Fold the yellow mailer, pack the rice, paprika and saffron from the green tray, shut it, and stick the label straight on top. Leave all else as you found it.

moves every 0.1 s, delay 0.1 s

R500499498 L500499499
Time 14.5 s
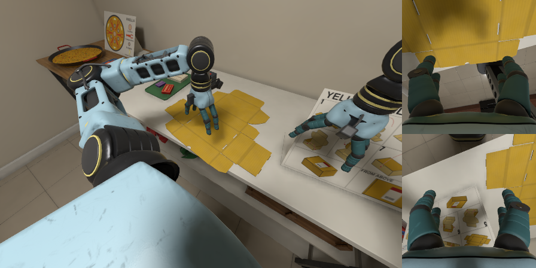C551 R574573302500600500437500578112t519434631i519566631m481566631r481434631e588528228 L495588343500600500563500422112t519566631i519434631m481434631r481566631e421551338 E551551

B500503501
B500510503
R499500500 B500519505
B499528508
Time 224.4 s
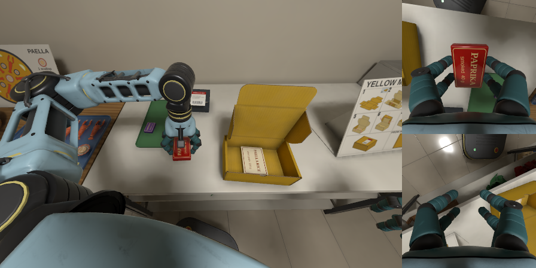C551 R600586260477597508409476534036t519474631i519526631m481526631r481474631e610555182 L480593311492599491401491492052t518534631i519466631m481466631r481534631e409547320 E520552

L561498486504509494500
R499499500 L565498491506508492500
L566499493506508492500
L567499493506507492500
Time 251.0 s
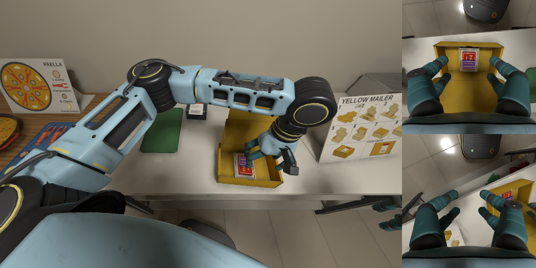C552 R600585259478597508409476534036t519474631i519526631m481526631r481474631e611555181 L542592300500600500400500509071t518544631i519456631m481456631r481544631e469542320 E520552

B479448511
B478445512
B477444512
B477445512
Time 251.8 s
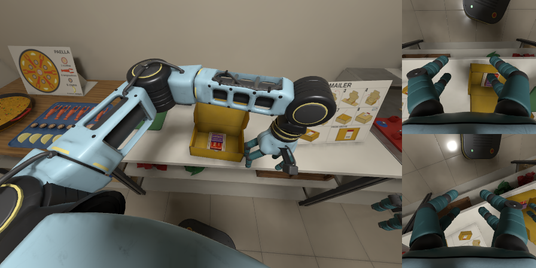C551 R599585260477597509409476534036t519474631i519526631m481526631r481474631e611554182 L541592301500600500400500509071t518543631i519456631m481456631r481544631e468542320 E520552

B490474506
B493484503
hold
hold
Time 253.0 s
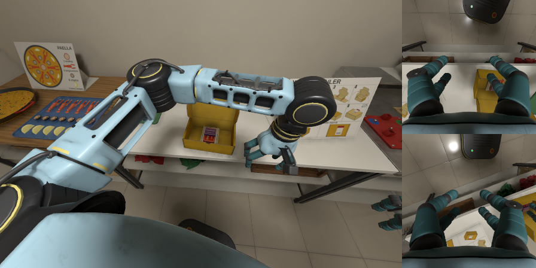C551 R600585260477597509409476534036t519474631i519526631m481526631r481474631e610554183 L541592300500600500400500509071t518543631i519456631m481456631r481544631e468542321 E520552

hold
L502497513501508501500t500494500i500507500m500507500r500493500
L504495528502516501500t500489500i500512500m500512500r500488500
L506493539502521502500t500489500i500512500m500512500r500488500
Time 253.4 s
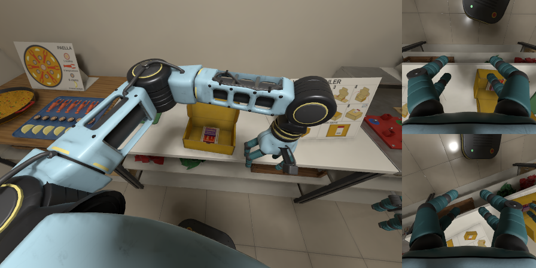C551 R600585260477597509409476534036t519474631i519526631m481526631r481474631e610555183 L542592301500600500401499511069t518543631i519457631m481457631r481543631e468542321 E520552

L506493542503523502500t500488500i500512500m500512500r500488500
L507492543503524502500t500489500i500512500m500512500r500488500
L507492542504524502500t500495499i500507499m500507499r500493499
L507492543504524501500t500496500i500504500m500504500r500496500
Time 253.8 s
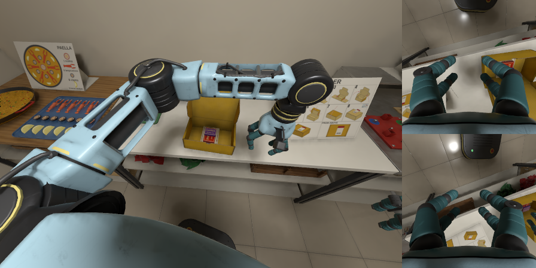C551 R600585260477597508409476534036t519474631i519526631m481526631r481474631e610554182 L544589315498600503407497536041t518528632i519471631m481471631r481529631e469542320 E520552

L506492542504524501500t500494499i500507499m500507499r500493499
L501491540503524501500t500488497i500516496m500516496r500484496
L494489536503524502500t500497499i500505499m500505499r500495499e500491498
L481485529504524502500t500503501i500497501m500497501r500503501
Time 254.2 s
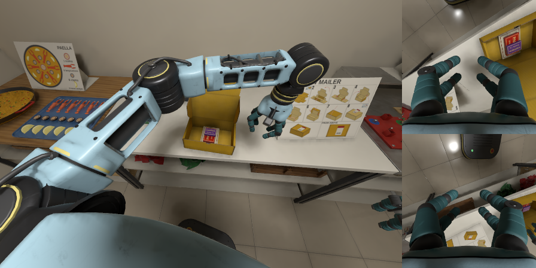C551 R600585260477597509409476534036t519474631i519526631m481526631r481474631e610554182 L547587330497600507421494560024t518520630i519480630m481480630r481521630e472541319 E520552

L468481522504524502500r500507502
L459478517504524502500
L456477515503524502500
L455477515503524502500
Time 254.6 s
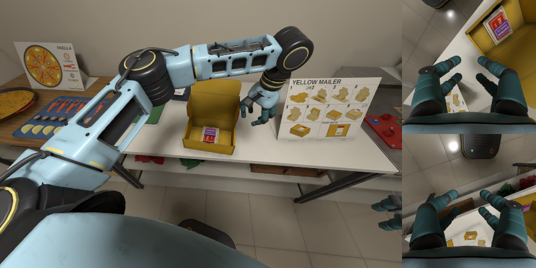C551 R599585260477597509409476534036t519474631i519526631m481526631r481474631e610555182 L537580339498599512444489582029t518523631i519478631m481478631r481522631e461536323 E520552

L456478515502524502500
L456478515502524503500
L456478515502523503500e462493503
L455477514503523503500e462492501
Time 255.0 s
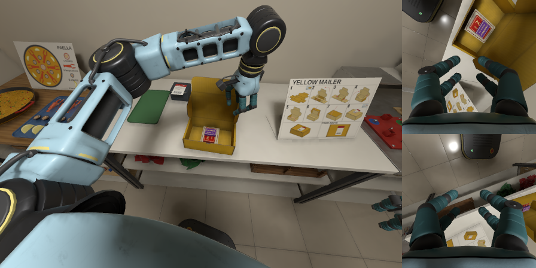C551 R600585260477597509409476534036t519474631i519526631m481526631r481474631e610555182 L524574344500599515466485593030t518523631i519477631m481477631r481522631e450535325 E520552

L455478514503524503500e461493499
L455478514503524503500e461495497
L456478515502523503500e465496496
L462479519502521502500
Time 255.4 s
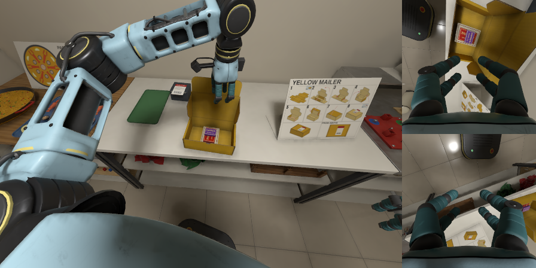C551 R600585260477597509409476534036t519474631i519526631m481526631r481474631e610555182 L509566350502598519494481598030t518523631i519477631m481477631r481523631e436533325 E520552

L472481525502518502500
L491487537502512502500
L511491548501506501500
L524495556
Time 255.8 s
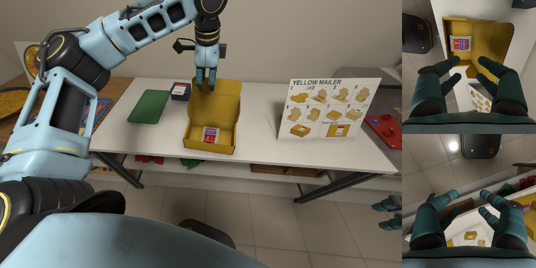C551 R600585260477597509409476534036t519474631i519526631m481526631r481474631e610555182 L501559360504598520517479596030t518523631i519477631m481477631r481523631e433532325 E520552

L528497556
L520498540
hold
hold
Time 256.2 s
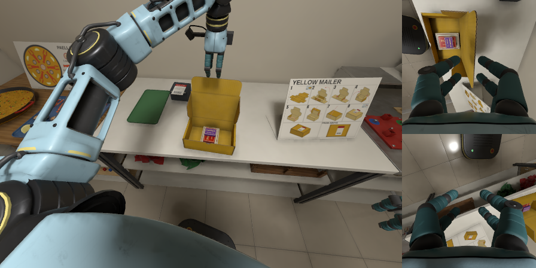C552 R600585260477597508409476534036t519474631i519526631m481526631r481474631e610554182 L508559376504598519519481596030t518523631i519477631m481477631r481523631e446530324 E520552

L499499500
hold
hold
L500507502t500498500i500502500m500502500r500499500
